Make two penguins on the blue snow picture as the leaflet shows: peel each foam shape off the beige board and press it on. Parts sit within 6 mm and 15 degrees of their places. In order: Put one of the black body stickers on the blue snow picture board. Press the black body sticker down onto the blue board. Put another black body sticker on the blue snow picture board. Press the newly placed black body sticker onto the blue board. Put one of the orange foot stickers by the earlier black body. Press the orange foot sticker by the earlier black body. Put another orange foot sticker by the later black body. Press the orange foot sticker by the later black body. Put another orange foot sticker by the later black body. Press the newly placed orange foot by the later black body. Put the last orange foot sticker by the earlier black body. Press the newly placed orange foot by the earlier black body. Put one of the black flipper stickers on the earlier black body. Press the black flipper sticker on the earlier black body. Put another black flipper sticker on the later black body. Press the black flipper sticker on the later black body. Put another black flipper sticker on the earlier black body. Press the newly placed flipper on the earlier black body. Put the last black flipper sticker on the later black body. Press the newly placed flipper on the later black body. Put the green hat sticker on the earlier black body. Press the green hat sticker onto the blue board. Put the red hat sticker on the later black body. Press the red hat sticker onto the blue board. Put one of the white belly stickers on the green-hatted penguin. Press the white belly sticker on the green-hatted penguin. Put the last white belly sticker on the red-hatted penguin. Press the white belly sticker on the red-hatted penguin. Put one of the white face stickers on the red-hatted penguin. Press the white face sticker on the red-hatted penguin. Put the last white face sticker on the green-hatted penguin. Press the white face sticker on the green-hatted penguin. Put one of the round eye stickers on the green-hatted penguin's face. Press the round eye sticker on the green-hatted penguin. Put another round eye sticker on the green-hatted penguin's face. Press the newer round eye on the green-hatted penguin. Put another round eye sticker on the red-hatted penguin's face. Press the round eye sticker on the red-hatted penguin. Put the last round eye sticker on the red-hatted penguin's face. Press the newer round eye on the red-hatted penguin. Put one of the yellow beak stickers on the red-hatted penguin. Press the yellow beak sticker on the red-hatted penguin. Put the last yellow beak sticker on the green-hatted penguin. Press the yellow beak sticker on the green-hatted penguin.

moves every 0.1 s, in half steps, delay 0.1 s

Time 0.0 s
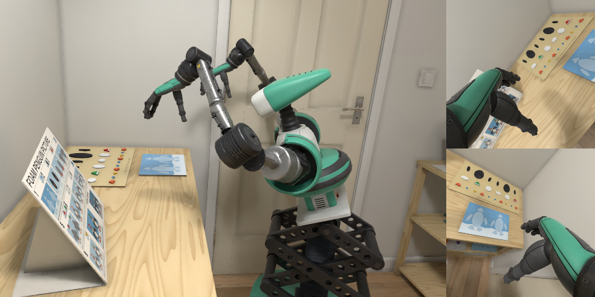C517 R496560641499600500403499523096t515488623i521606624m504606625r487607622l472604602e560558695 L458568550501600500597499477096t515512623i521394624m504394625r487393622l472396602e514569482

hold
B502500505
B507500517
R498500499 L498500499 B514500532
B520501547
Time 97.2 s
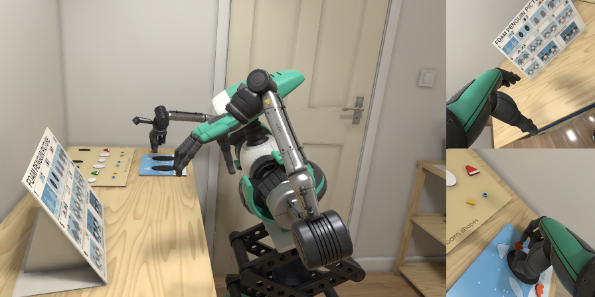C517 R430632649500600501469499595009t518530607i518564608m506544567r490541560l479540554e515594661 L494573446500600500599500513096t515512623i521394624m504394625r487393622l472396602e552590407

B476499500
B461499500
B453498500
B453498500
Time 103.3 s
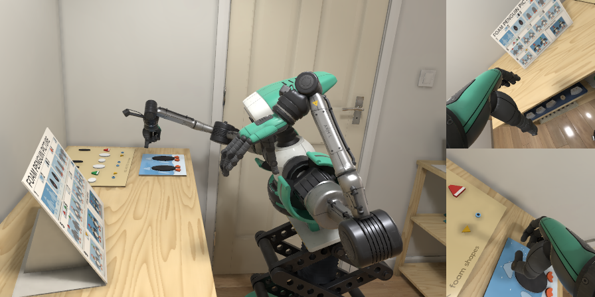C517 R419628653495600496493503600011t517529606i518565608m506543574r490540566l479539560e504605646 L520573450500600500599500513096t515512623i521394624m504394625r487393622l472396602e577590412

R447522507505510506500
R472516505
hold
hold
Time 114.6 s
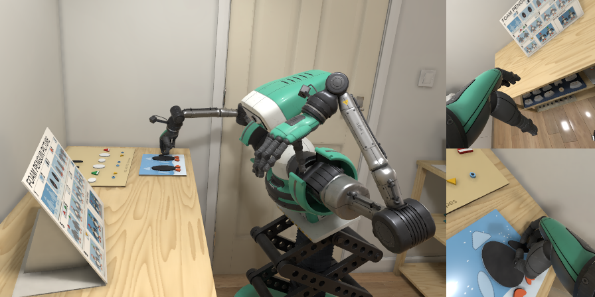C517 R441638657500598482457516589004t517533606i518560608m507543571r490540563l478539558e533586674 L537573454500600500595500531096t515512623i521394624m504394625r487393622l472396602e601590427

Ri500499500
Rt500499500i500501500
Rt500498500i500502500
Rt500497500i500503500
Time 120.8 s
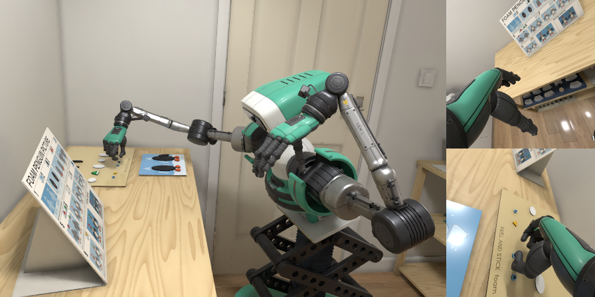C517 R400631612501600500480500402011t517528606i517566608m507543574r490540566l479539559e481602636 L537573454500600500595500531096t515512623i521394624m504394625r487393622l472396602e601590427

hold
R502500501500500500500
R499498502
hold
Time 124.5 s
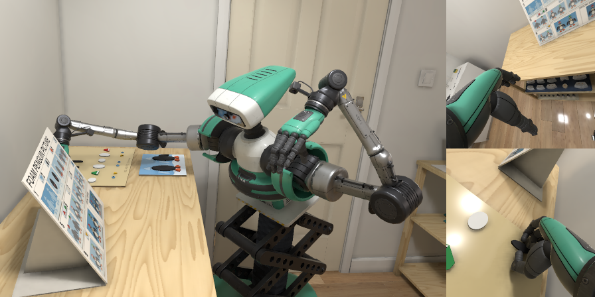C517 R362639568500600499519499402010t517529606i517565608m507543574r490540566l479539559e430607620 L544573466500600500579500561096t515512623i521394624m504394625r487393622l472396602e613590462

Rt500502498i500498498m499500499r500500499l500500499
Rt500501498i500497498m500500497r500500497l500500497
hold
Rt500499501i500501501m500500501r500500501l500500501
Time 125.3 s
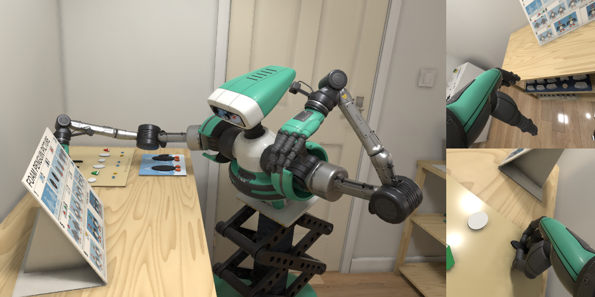C517 R362639568500600499519499402005t517532606i518561607m507543572r490540564l479539558e430607620 L544573466500600500579500561096t515512623i521394624m504394625r487393622l472396602e613590462

R500498500m500500497r499500497l500500498
R500496500l500500498
R500494500t501503499m500501498l500500498
R502492501r500501499
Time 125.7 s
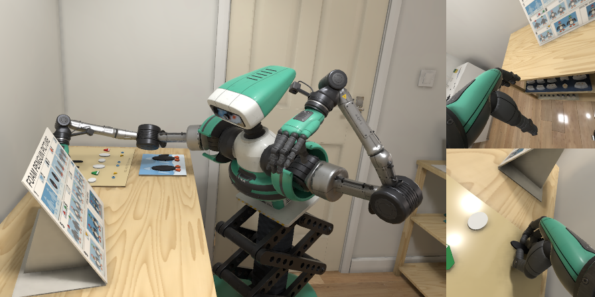C517 R362639568500600499519499402004t517533606i518561607m507544568r490540560l478540555e430606620 L544573466500600500579500561096t515512623i521394624m504394625r487393622l472396602e613590462

R502490501
R502484501
R510474510500502500500
R527466521500504500500
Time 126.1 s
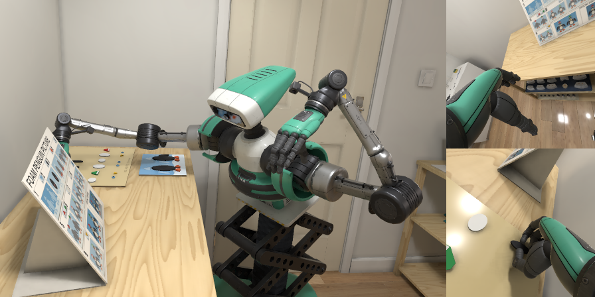C517 R362637568500600499519499402004t518533606i518561607m507544567r490541560l478540554e430606620 L544573466500600500579500561096t515512623i521394624m504394625r487393622l472396602e613590462

R548466540500510500500
R568470553501514498500
R578478563501516498500
R581484562498516499500
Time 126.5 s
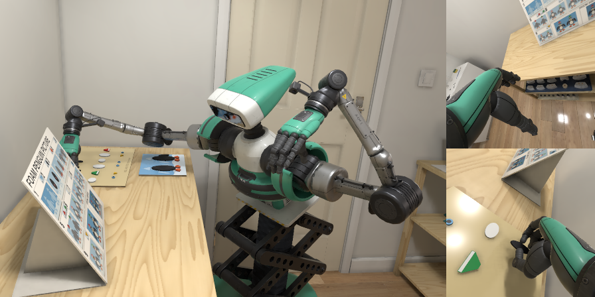C517 R373630577499600500511500401004t518533606i518561607m507544567r490541559l478540554e438606643 L544573466500600500579500561096t515512623i521394624m504394625r487393622l472396602e613590462

R581488562498516499500
R582490561499516497500
R582494561499518497500e598404586
R581500562499518497500
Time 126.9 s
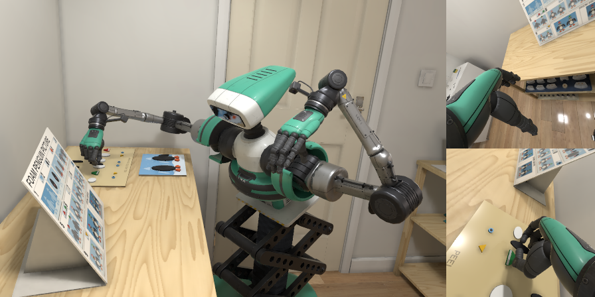C517 R388628589499600500500500400004t518533606i518561607m507544567r490541559l478540554e451596661 L544573466500600500579500561096t515512623i521394624m504394625r487393622l472396602e613590462

R581506565497518498500
R576512562497516498500
R561518549498514499500
R542522534499510497500
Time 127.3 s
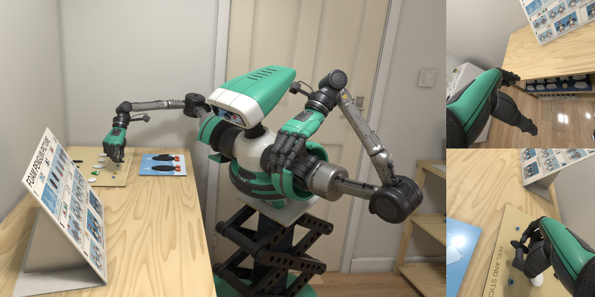C517 R405629601499600499488499401004t518533606i518561607m507544567r490541559l478540554e474579673 L544573466500600500579500561096t515512623i521394624m504394625r487393622l472396602e613590462

R521516519
hold
hold
R500498500
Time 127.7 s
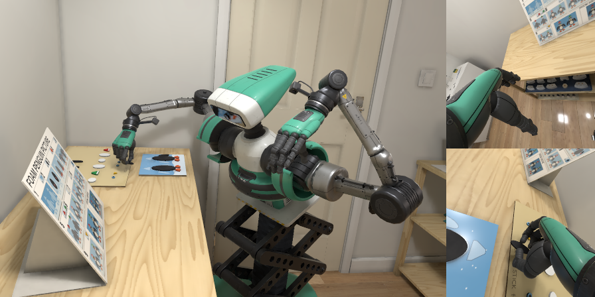C517 R411632606500600499483499401004t518533606i518561607m507544567r490541559l478540554e482576675 L544573466500600500579500561096t515512623i521394624m504394625r487393622l472396602e613590462

Rt499503498m500500499r500501499
B495505500
B486513500
B476521500
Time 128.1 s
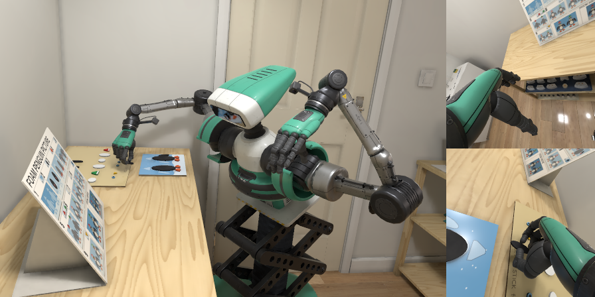C517 R411632606500600499483499401004t517533606i518561607m507544566r490542559l478540554e483576675 L544573466500600500579500561096t515512623i521394624m504394625r487393622l472396602e614590462

B469528500
B464532500
B463533500
B465532500
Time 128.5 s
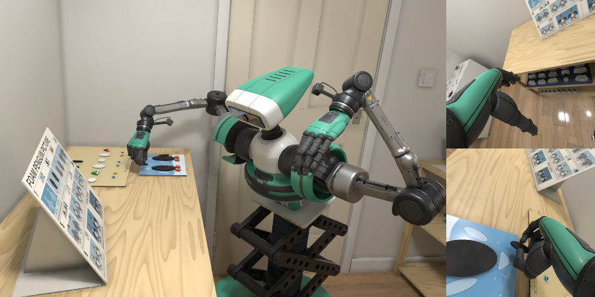C517 R428632605500600499483499401004t517534606i518561607m507544566r490542559l478540554e500576674 L562573465500600500579500561096t515512623i521394624m504394625r487393622l472396602e631590461

B469528500
B476522500
B486513500
B495505500
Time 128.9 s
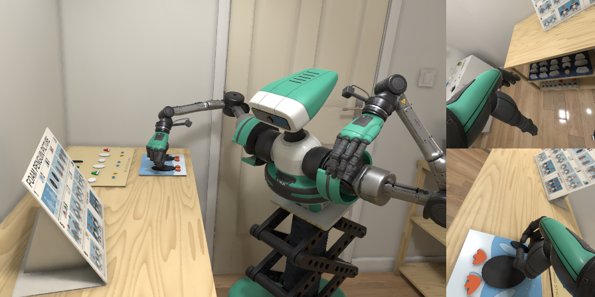C517 R446631604500600499483499401004t517534606i518561607m507544566r490542559l478540554e517576673 L580573463499600500579500561096t515512623i521394624m504394625r487393622l472396602e648590460

hold
hold
hold
hold
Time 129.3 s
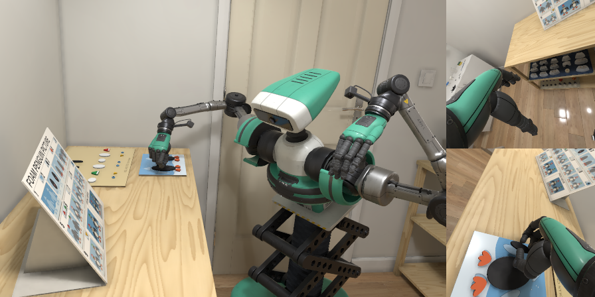C517 R447632604500600499483499401004t517534606i518561607m507544566r490542559l478540554e519576672 L581573463500600500579500561096t515512623i521394624m504394625r487393622l472396602e650590459

hold
hold
hold
hold
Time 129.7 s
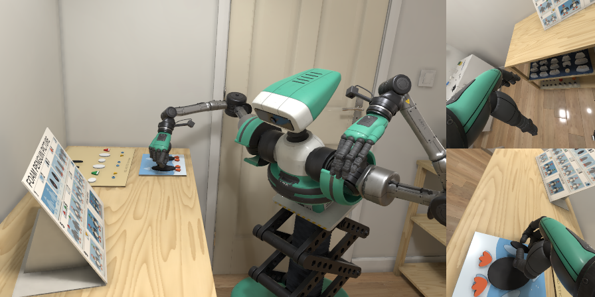C517 R447632604500600499483499401004t517534606i518561607m507544566r490542559l478540554e519576672 L581573463500600500579500561096t515512623i521394624m504394625r487393622l472396602e650590459

hold
R502506501508500498500
R502512501518500498500
R501516498521500497500
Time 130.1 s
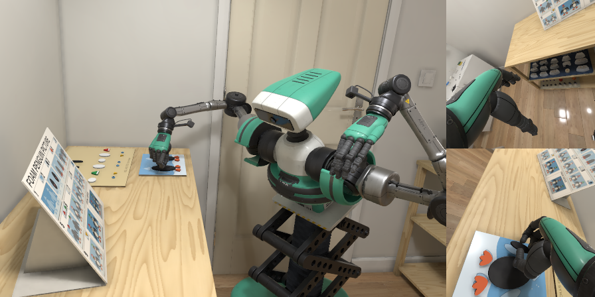C517 R448633604501600503483503401004t517534606i518561607m507544566r490542559l478540554e518576672 L581573463500600500579500561096t515512623i521394624m504394625r487393622l472396602e650590459

R501516498521500497500
R502518501514500497500
R502518501
R500514500
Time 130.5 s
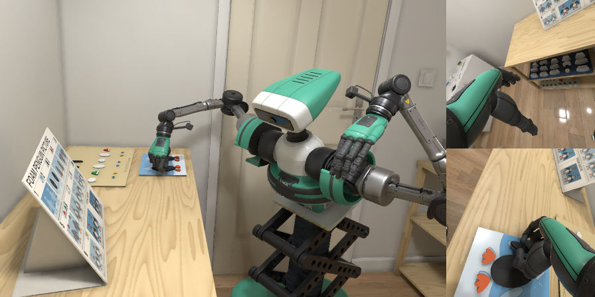C517 R448637604503599515483516403004t517534606i518561607m507544566r490542559l478540554e514574670 L581573463500600500579500561096t515512623i521394624m504394625r487393622l472396602e650590459

R500510500
hold
R502502501t500502499
Rt500501500i500499500
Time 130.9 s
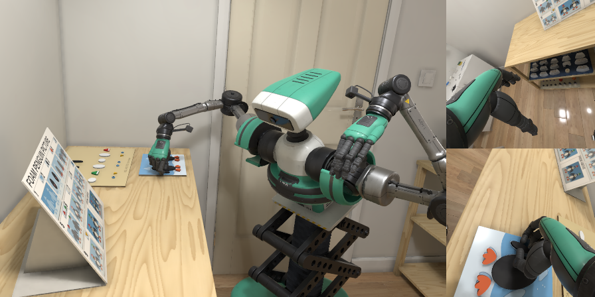C517 R448638604503599515483515403004t517534606i518561607m507544566r490542559l478540554e514574670 L581573463500600500579500561096t515512623i521394624m504394625r487393622l472396602e650590459

Rt500499500i500501500
Rt500498500
Rt500498500i500502500
hold
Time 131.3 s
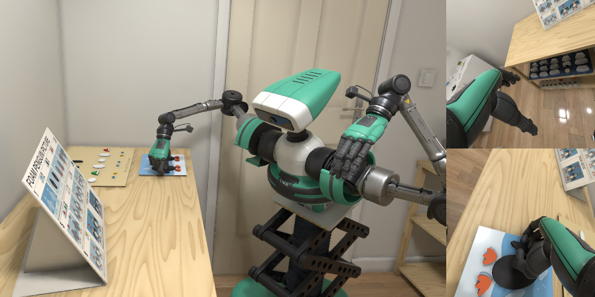C517 R448639604503599515483515403005t517532606i518561607m507544566r490542559l478540554e514574670 L581573463500600500579500561096t515512623i521394624m504394625r487393622l472396602e650590459

R500496500
R500486500
R499478504t500499500m500500502r500500502l500500501
R500482517m500499505r500499504l500500503
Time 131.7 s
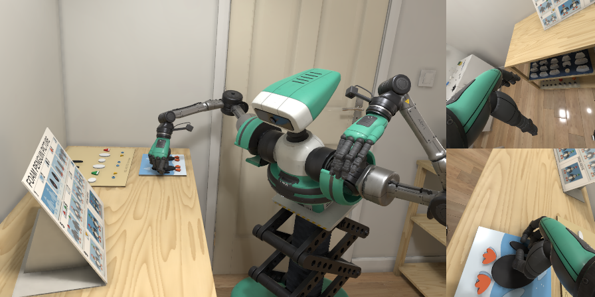C517 R448636605503599515483515403007t517532606i518563607m507544566r490542559l478540554e515574670 L581573463500600500579500561096t515512623i521394624m504394625r487393622l472396602e650590459

R504494527t501499500i500501500m500500506r500499504
R503504521m500500505r500498503l500500502
R500508507r500499503l500500502
R500510500m500500502r500500502
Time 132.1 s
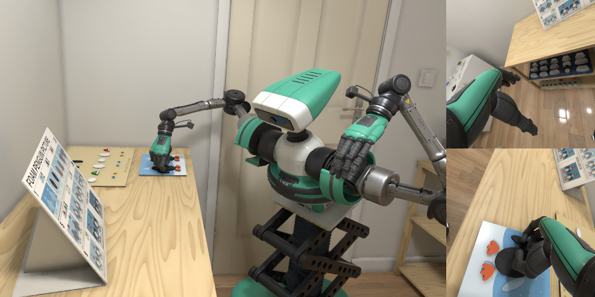C517 R448636609503599515483515403008t518531606i518564607m507544573r490540563l478540557e517573671 L581573463500600500579500561096t515512623i521394624m504394625r487393622l472396602e650590459

R500510500t500500501r500500502l501500501
R500510500l501500501
R500508500
Rl500499501
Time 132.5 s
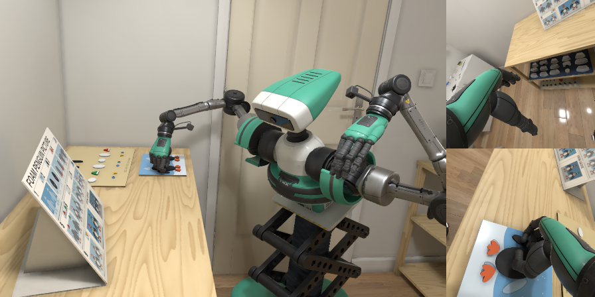C517 R448638608503599515483515403008t518531607i518563606m507544574r490540566l479540559e517573671 L581573463500600500579500561096t515512623i521394624m504394625r487393622l472396602e650590459

Ri499501502
R501506503
Ri499502503
hold
R501508503i499502503
R501510503i499503503
hold
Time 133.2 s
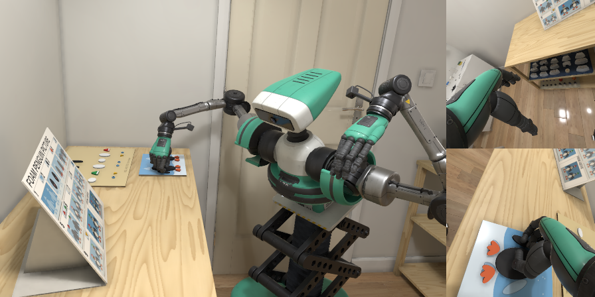C517 R448638608502599514483515402007t518531607i518562607m507544574r490540566l478539559e517573671 L581573463500600500579500561096t515512623i521394624m504394625r487393622l472396602e650590459

Ri499503504
Ri499504504
hold
R501508503
R501498503i498505504
R497486501t500498500i498507504
R486474495500498500500
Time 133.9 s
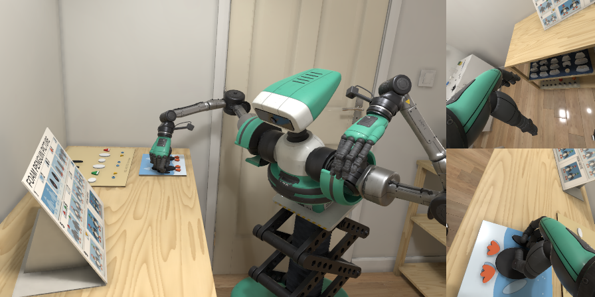C517 R448637608503599515483515403008t518531607i517564609m507544574r490540566l478539559e517573671 L581573463500600500579500561096t515512623i521394624m504394625r487393622l472396602e650590459

R473466486499496502500i500502499
R451466472497492501500i501498497
R429472462496488499500i501497497
R418480456493486500500
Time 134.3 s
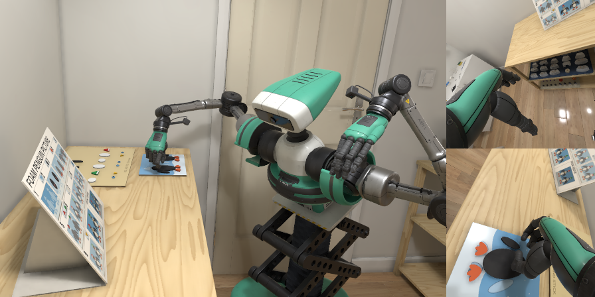C517 R442631605502599514486514402012t518529607i517568609m507544574r490540566l478539559e511576670 L582573463500600500579500561096t515512623i521394624m504394625r487393622l472396602e650590459

R415486454493484500500
R415490454492484502500i500499500
R415496454492486502500
R415500454493486503500
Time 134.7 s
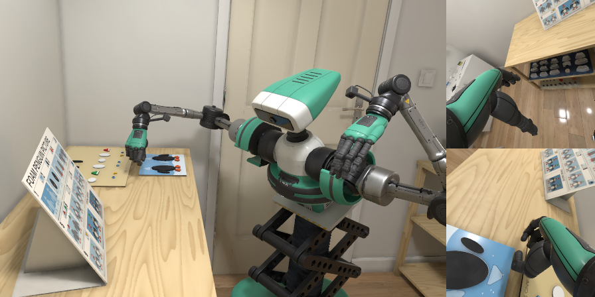C517 R425627595501600508498508400011t518529607i518566608m507544574r490540566l478539559e490593660 L581573463500600500579500561096t515512623i521394624m504394625r487393622l472396602e650590459

R415502454493486503500
R416504453493486503500
R419510455496486502500
R435518463498488503500
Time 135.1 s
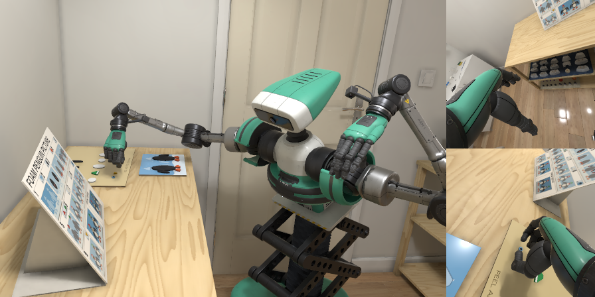C517 R407628586501600502507502400011t518529607i518565608m507544574r490540566l478539559e473608637 L581573463500600500579500561096t515512623i521394624m504394625r487393622l472396602e650590459

R456520475498492503500
R477512491
R491502499
R497498501501500503500
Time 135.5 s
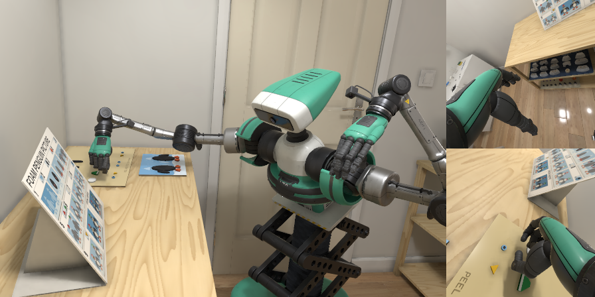C517 R397632580501600500514499401011t518529607i518565608m507544574r490540566l478539559e467605621 L581573463500600500579500561096t515512623i521394624m504394625r487393622l472396602e650590459

hold
hold
hold
B501493500
B503481500
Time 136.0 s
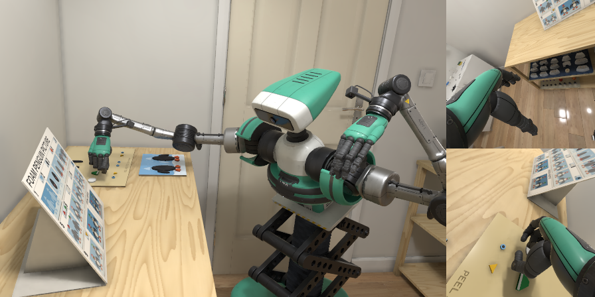C517 R397632580500600500514500401011t518529607i518565608m507544574r490540566l478539559e467605621 L581573463500600500579500561096t515512623i521394624m504394625r487393622l472396602e650590459

B505467500
B507456500
B508447500
B509441501
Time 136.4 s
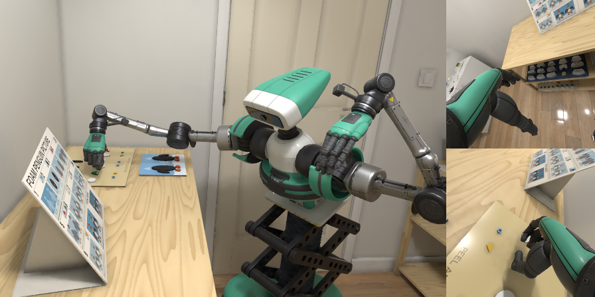C517 R387632588500600500514500401011t518529607i518565608m507544574r490540566l478539559e458605629 L572573472500600500579500561096t515512623i521394624m504394625r487393622l472396602e641590468

B509438501
B509439500
B509443500
B508450500
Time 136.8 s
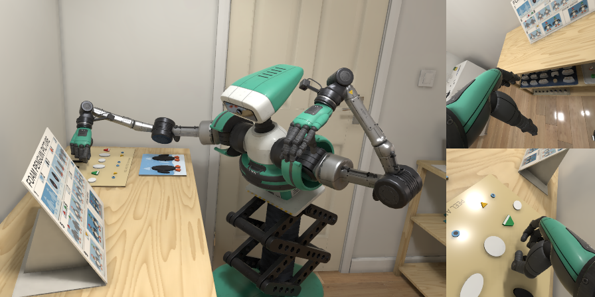C517 R368632606500600500514500401011t518529607i518565608m507544574r490540566l478539559e439605647 L553573490500600500579500562096t515512623i521394624m504394625r487393622l472396602e622590486

B506460500
B504472500
B502486500
hold
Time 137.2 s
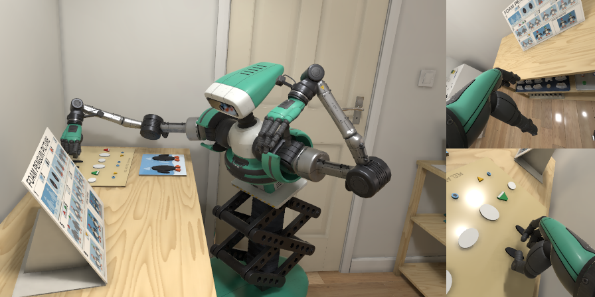C517 R355633618500600500514500401011t518529607i518565608m507544574r490540566l478539559e426605659 L540572502500600500579500562096t515512623i521394624m504394625r487393622l472396602e609590498

hold
hold
hold
hold
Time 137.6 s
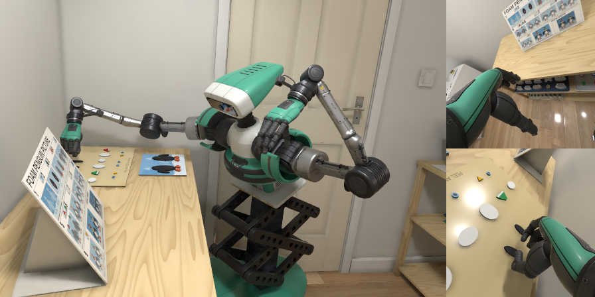C517 R355632618500600500514500401011t518529607i518565608m507544574r490540566l478539559e425605660 L540573502500600500579500562096t515512623i521394624m504394625r487393622l472396602e608590499

hold
hold
R499512504
R499524509
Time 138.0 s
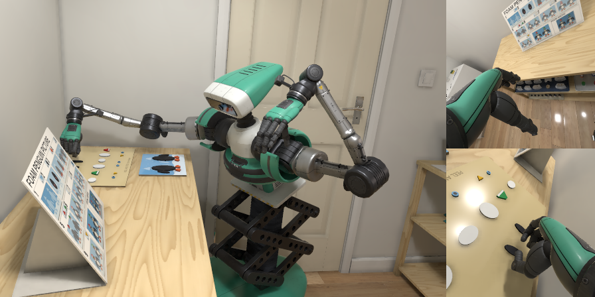C517 R355632619500600500514500401011t518529607i518565608m507544574r490540566l478539559e425605660 L540573502500600500579500562096t515512623i521394624m504394625r487393622l472396602e608590499

R500526507498500499500
R501520503
R500514500
R500510500
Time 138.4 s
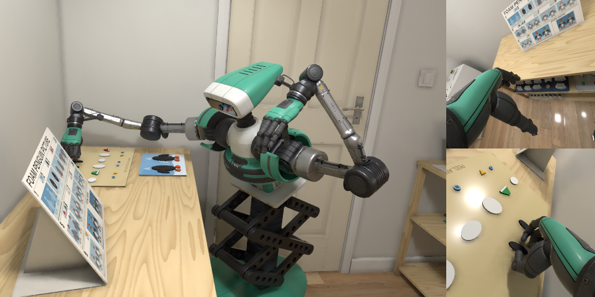C517 R355637620500600499514499401011t518529607i518565608m507544574r490540566l478539559e426607661 L539573502500600500579500562096t515512623i521394624m504394625r487393622l472396602e608590498

R500506500
hold
hold
Rt500502500i500497500
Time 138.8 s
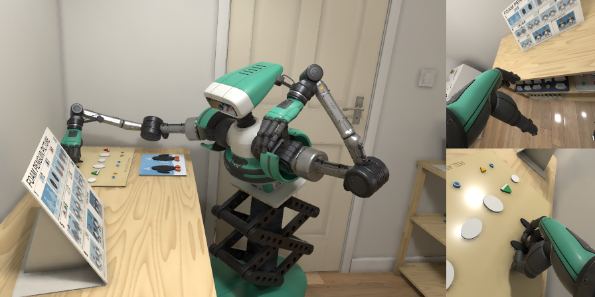C517 R354639620500600499514499401010t518529607i518565608m507544574r490540566l478539559e426608661 L540573502500600500579500562096t515512623i521394624m504394625r487393622l472396602e608590498

Rt500501499i500499499
Rt500503499i500497499m500500498r500500498l501500498
Rt500503500i500497500m499500500r500501500l501500500
Rt500501500i500498500
Rr500500501l500500501
Ri500499500m500500501
Rt500502499i500497499m500500498r500500498l500500498
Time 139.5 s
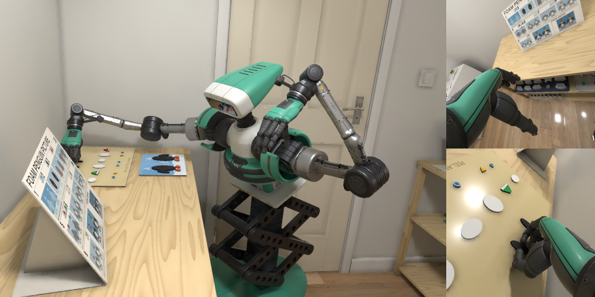C517 R354639620500600499514499401005t518533606i518561607m506544573r490540565l479539558e426608661 L540573502500600500579500562096t515512623i521394624m504394625r487393622l472396602e608590498

Rt500501500i500499500m500500501r499500500l500500501
Rt500501500i500499500m500500501r499500500l501500500
Rt500502499i500497499m500500498r500500498l500501498
R500498500l501500497
R500496500t500500501i500500501m500500501r500500501l500500501
R500494500i500502501m500500502r500500502l500500502
R500492500m500500502r500500502l500500502
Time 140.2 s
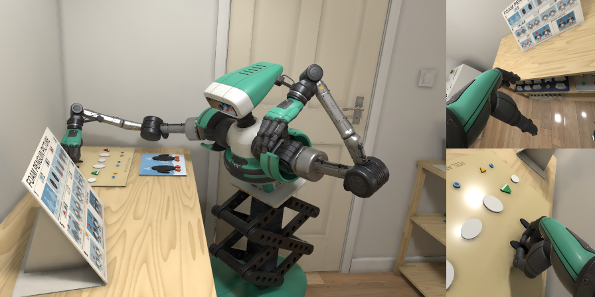C517 R354638620500600499514499401002t518534606i518560608m506543572r490540565l479539558e426608661 L540573502500600500579500562096t515512623i521394624m504394625r487393622l472396602e608590498

R500488500m500500501
R500486500
R502484501
R502480501
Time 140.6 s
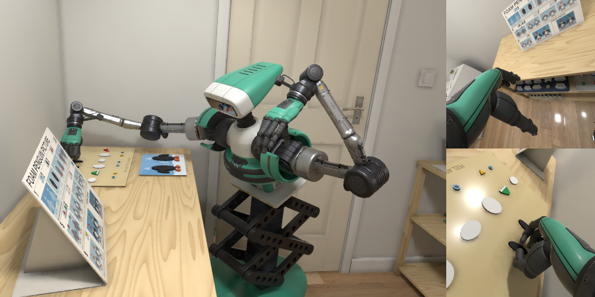C517 R354636620500600499514499401004t518533607i518561608m506543574r490540566l479539559e426607660 L540573502500600500579500562096t515512623i521394624m504394625r487393622l472396602e608590498

R500478500
R501480498
hold
hold
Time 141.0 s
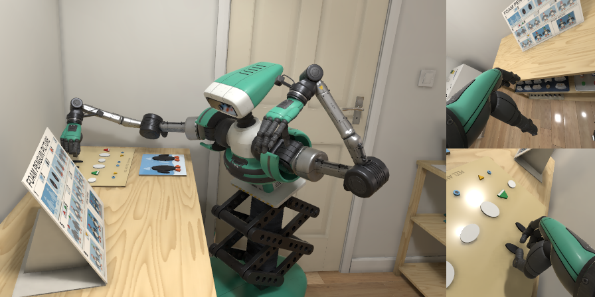C517 R355632619500600499514499401004t518533607i518561608m506543574r490540566l479539559e425605659 L540573502500600500579500562096t515512623i521394624m504394625r487393622l472396602e608590498

hold
R499498502
Rt500497500i499503500
R500494500t500495501i499504500
R501492498t500496500
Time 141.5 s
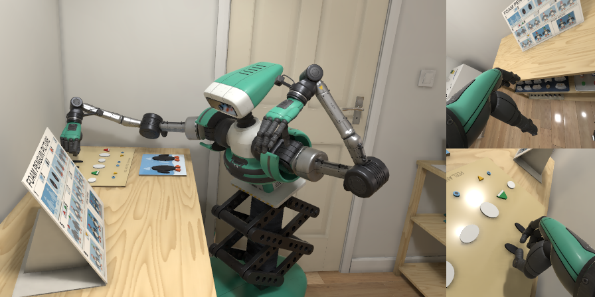C517 R354632620500600499514499401006t518532607i518563608m506543574r490540566l479539559e425604659 L540573502500600500579500562096t515512623i521394624m504394625r487393622l472396602e608590498

R501498498502500501500
R501508498
hold
hold
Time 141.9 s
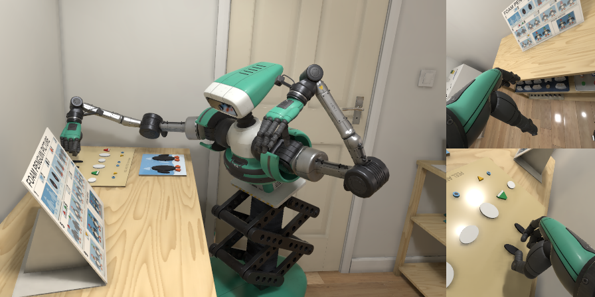C517 R354632619500600500514500401010t518529607i517565608m506543574r490540566l479539559e425605659 L540573502500600500579500562096t515512623i521394624m504394625r487393622l472396602e608590498

hold
hold
hold
R499514502
R498528503498500499500
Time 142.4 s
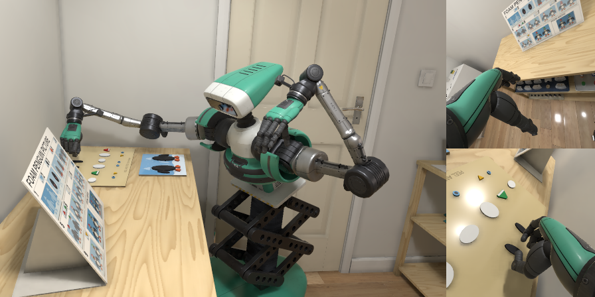C517 R354632619500600500514500401010t518529607i517565608m506543574r490540566l479539559e425605659 L540573502500600500579500562096t515512623i521394624m504394625r487393622l472396602e608590498

R499530504
R501522503
R500514500
R501510498
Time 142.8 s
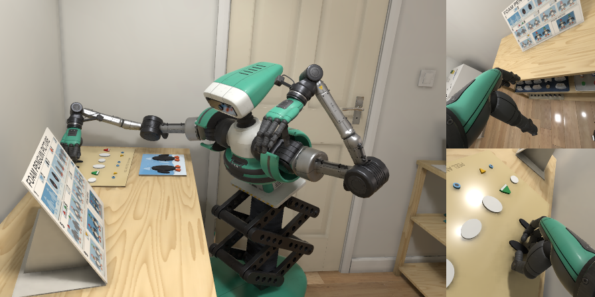C517 R354638620501600499514499401010t518529607i517565608m506543574r490540566l479539559e426607660 L540573502500600500579500562096t515512623i521394624m504394625r487393622l472396602e608590498

hold
hold
hold
Rt500504500i500498500
Rt500503499i500497499m500500499r500500499l500500499
